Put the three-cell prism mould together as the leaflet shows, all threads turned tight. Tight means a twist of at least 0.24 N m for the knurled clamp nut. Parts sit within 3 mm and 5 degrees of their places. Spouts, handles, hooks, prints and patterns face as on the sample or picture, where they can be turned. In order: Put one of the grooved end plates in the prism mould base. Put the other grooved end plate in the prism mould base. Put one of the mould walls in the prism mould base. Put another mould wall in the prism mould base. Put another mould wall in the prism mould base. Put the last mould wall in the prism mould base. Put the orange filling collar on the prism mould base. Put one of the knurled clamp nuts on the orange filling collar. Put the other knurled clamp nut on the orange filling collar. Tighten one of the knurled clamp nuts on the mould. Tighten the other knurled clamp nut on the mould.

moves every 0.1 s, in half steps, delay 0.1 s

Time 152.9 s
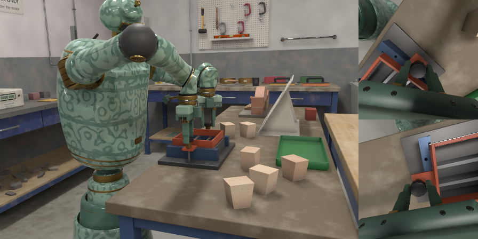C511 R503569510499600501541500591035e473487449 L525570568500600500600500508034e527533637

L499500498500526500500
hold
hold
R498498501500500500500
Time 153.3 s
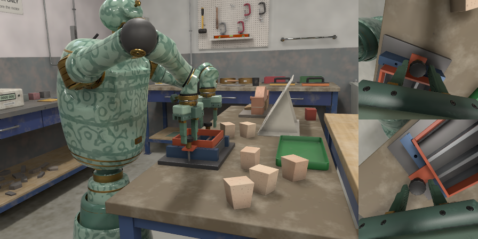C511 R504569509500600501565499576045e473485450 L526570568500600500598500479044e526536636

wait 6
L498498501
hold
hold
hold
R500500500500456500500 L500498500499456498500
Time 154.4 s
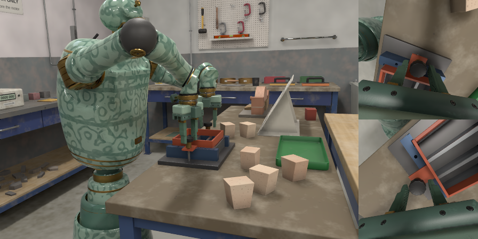C511 R504569509500600501565499576045e473485450 L525570568500600500598500479044e526536637

R498500501500410500500 L500498500499410498500
R497500500500392500500 L500498500500392500500
R499500498500392500500 L500500500500392500500e509474505
R500500500500392500500 L497500500498392501500
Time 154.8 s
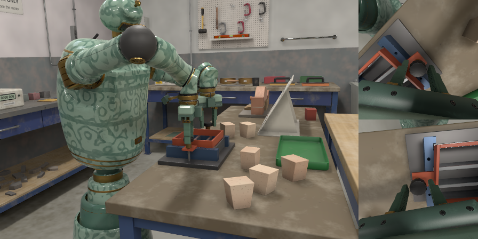C511 R504569509500600501509499600045e473489448 L526570568501600500592499540044e527531638

R498500501500394500500 L497498500497392500500
R498498501500392500500 L500498500499392498500
R498498501502392499500 L498498501500392500500
R500500500502392499500 L500498500498392501500e504478502
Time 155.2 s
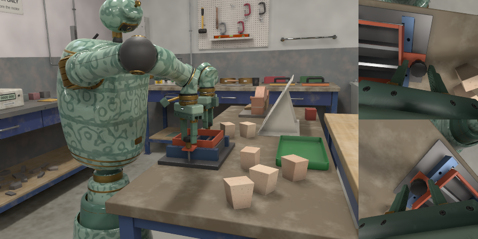C511 R504569509500600501435499576045e473496446 L525570568501600500535499593044e529525639

R500500500499392498500 L500498500498392501500
R498500501499392498500e499536496 L498500501500392500500
R498500501500392500500 L498500501500392500500
R497500500500392500500 L500498500499392498500
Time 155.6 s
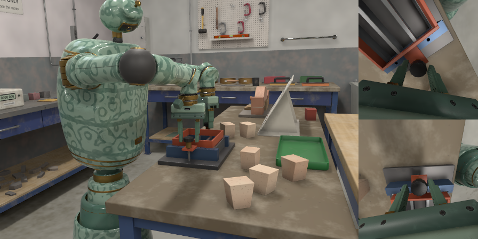C511 R504569509500600501400500496045e472505444 L525570568500600500449500586044e530518639

R498500501500392500500 L500498500497392500500
R498500501500392500500 L498500501498392501500
R500500500500392497500 L498500501498392501500
R500498500500392497500 L500498500500392500500e502482499
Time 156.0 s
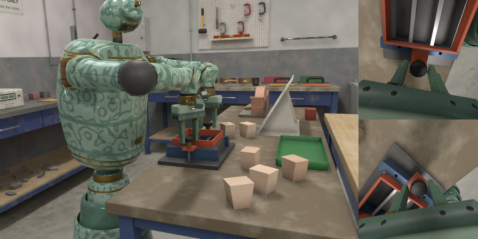C511 R504569510500600501426500433045e472509444 L525570568500600500405500532044e531514639

R497498500500392500500 L498498501500392500500
R498500501500392500500 L498498501499392498500
R500502500500394500500e497538502 L498500501497392500500
R500500500500392500500 L500500500498390501500
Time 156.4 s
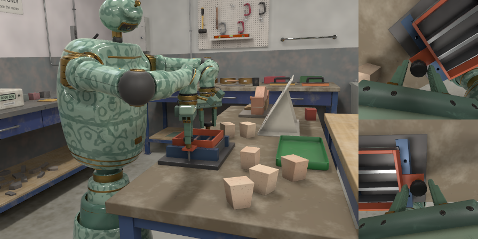C511 R504569509500600501496501400045e471515444 L525570568501600500411501455044e531509639

R498498501500392500500 L500498500498392501500
R498498501502392499500 L500498500500392500500
R498500501502392499500 L498498501500392500500
R498500501500392500500 L497498500497392500500
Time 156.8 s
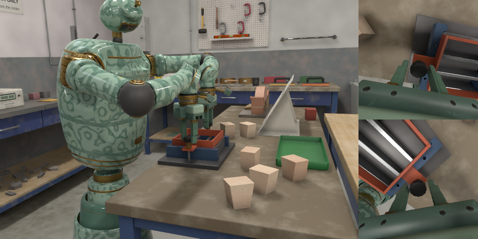C511 R504569509500600501569501428045e470523445 L526570568500600500471501404044e531504638

R498500501500400500500e497536510 L497500500497400500500
R500500500500438500500 L500500500500436500500
R499500498500476500500 L500498500500476500500
hold
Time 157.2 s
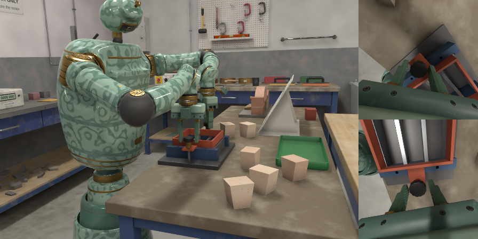C511 R504569509500600501597500477045e470529446 L525570568500600500529500404044e531500638

R498500501500502500486 L498500501500502500486
hold
L500500500500500500500
R502500499499500498500
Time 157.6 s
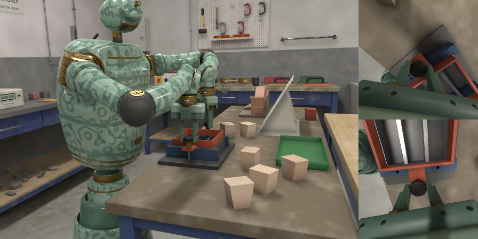C511 R504569509500600501597501477035e470529446 L525570568500600500529500404034e531500638

R502500499499500498494
L498500501500500500494
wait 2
R502500499499546498500 L498500501500544500500
R502500499499590498500 L498500501500590500500
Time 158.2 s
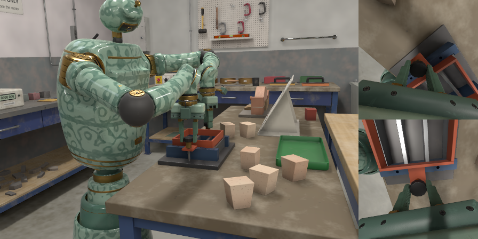C511 R504569509500600501594501466035e470528446 L525570568501600500517500402034e531500638

R502500499499608498500 L498500501503608500500
R502500499499610498500 L498500501503608500500
R502500499498610501500 L498500501503608500500e500530503
R502500499498608501500e503472498 L498500501503608500500
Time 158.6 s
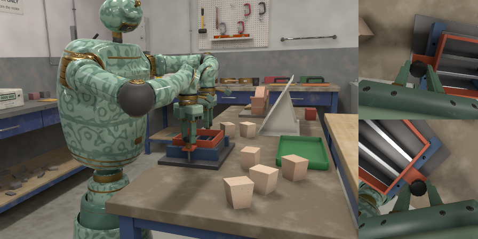C511 R504569510500600502551501414035e470522445 L525570567501600499451500413034e531504639

R502500499499610498500 L500500503503610500500
R502500499499610498500 L500500503504610499500
R502500499498610501500 L500500503503610498500
R500498500498610501500 L500500503503608498500
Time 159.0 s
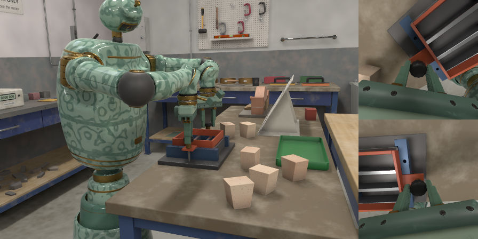C511 R504569509500600502474502403035e471516444 L525570567500600499403499475034e531510639

R502498499498610501500 L500500503503610498500
R502498499498608501500 L501500502502608499500
R502498499498610501500 L501500502500608497500
R502498499498610501500e505472504 L501500502500608497500e497530500
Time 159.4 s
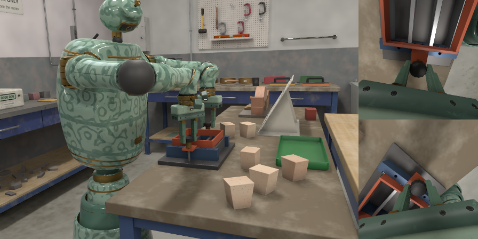C511 R504569509500600502413501451035e471509443 L525570568499600500414500552034e531514639

R503498500498610501500 L501500502500608497500
R503498500498610501500 L501500502500608497500
R503498500500608503500 L501500502502608499500
R503498500500610503500 L501500502500610500500
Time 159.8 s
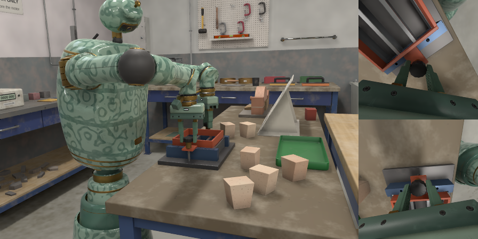C511 R504569509501600501404501529035e472503444 L525570568500600500478500597034e530520639

R503498500500610503500 L501500502500608500500
R503498500501610502500 L500500500502608499500e494530495
R503498500501608502500 L502500499502608499500
R503498500501608502500 L502500499502608499500
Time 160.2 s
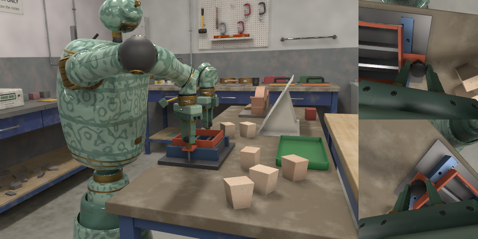C511 R504569510500600500463500593035e473494446 L525570568500600500563500578034e528527639

R504498499503610500500 L502500499502608499500
R504498499502610499500e499476506 L502500499502608499500e493532490
R504498499502608499500 L500500500502608499500
R504498499502602499510 L500500500502600499510
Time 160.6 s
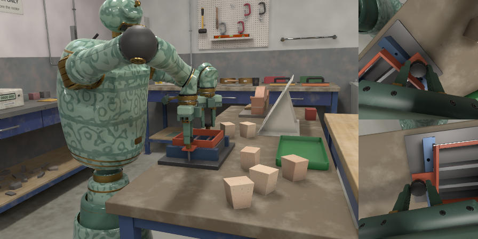C511 R504569510500600500531500595035e473489448 L525570568500600500598500519034e527532638

R504498499502566499500 L499500498500564497500
hold
hold
R497498500500500500500 L500498500
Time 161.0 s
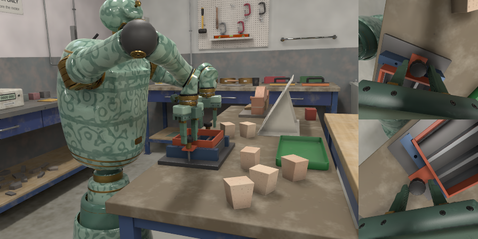C511 R504569509500600501565499576045e473486449 L525570568501600500598499481044e526535637

L500498500500500500500
hold
hold
R500500500500456500500 L498500501500456500500
R498500501500412500500 L498500501500410500500e506478505
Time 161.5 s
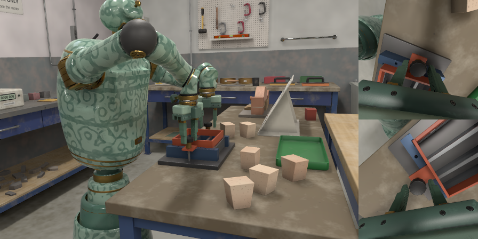C511 R504569509500600501562499578045e473485449 L525570568501600500599499484044e526535637

R498500501502394499500 L500498500500392500500
R498500501502392499500 L500498500498392501500
R500500500499390498500 L500498500497392500500
R500500500499392498500 L498498501499392498500
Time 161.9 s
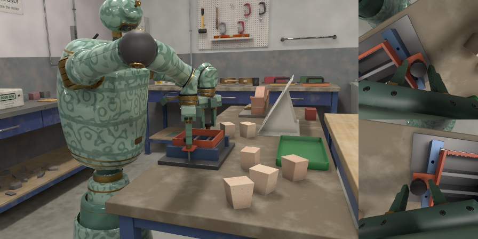C511 R504569509500600501479499598045e473493446 L525570568501600500574500567044e528528638

R500498500499392498500 L498498501500392500500e505476504
R497498500500392500500 L500500500498392501500
R498500501500392500500 L500500500498392501500
R500500500500392500500 L498498501500392500500
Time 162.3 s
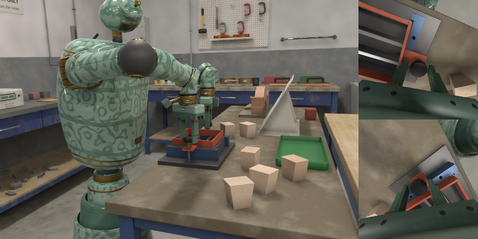C511 R504569509500600501421499562045e472498445 L525570568500600500514500599044e529524639

R500500500499392498500 L498498501499392498500
R498500501499392498500 L500498500499394498500
R498500501500392500500 L500498500498392501500
R500500500500392500500e496536495 L500500500498392501500e503482500
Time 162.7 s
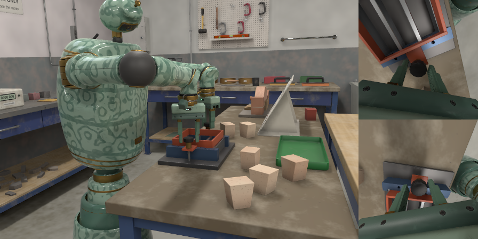C511 R504569510500600501401500486045e472504444 L525570568501600500439500579044e530517639

R499500498500392500500 L498500501500392500500
R497500500500392500500 L498498501500392500500
R498498501502392499500 L498498501497392500500
R498498501502392499500 L500500500497392500500
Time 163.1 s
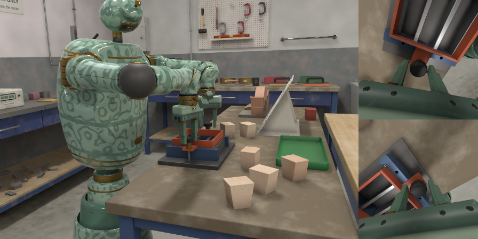C511 R504569509500600501441501420045e472511444 L525570568500600500401500511044e531513639

R498500501500392500500 L500498500500392500500
R500500500499392498500 L499498498500392500500
R500500500502392499500e496538505 L498498501498392501500
R498500501500392500500 L498500501497392500500
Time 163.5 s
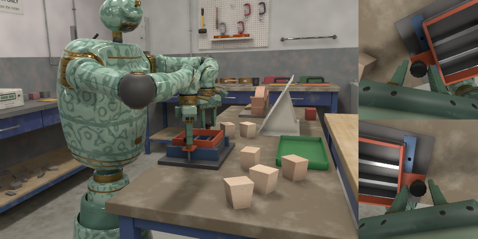C511 R504569509500600501517501401045e471517444 L525570568501600500423501436044e531507639

R498500501500392500500 L498500501497392500500e499484496
R498498501500392500500 L500498500500392500500
R498500501500394500500 L500498500500392500500
R500500500502400499500 L499498498497400500500
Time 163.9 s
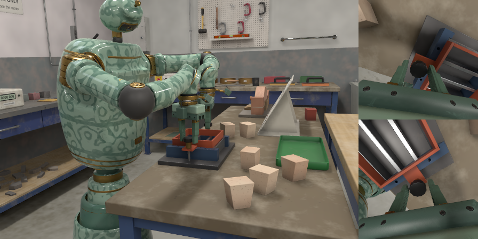C511 R504569510500600501582501443045e470524445 L526570568501600500492500400044e531503638

R500500500502436499500 L497498500497436500500
L498498501
hold
R500498500500500500486 L500500500500500500486
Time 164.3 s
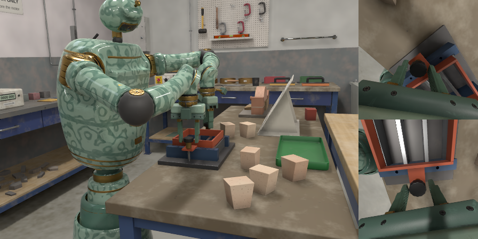C511 R504569509500600501597500478045e470529446 L525570568501600500530500405044e531499638

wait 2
L498500501
hold
R502498499499500498494 L498500501500502500494
hold
